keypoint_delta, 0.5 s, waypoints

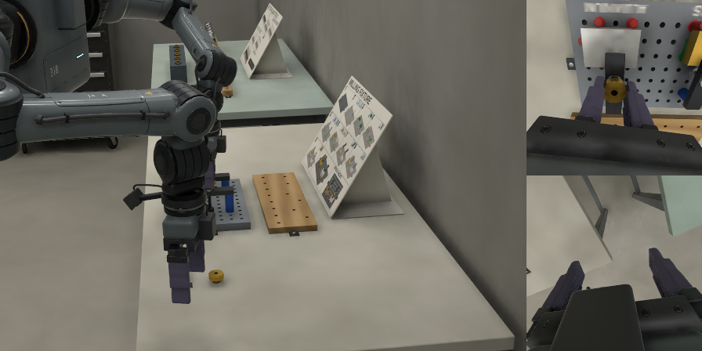R -132 594 1098, 0 100 0, -14 0 -99, 94. L -149 687 1780, 0 100 0, 4 0 100, 29. Base. Camera 793, -1 35 93, 100 2 0

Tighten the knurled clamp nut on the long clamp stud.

R500500500 L500500500517500460483500540 B500500500
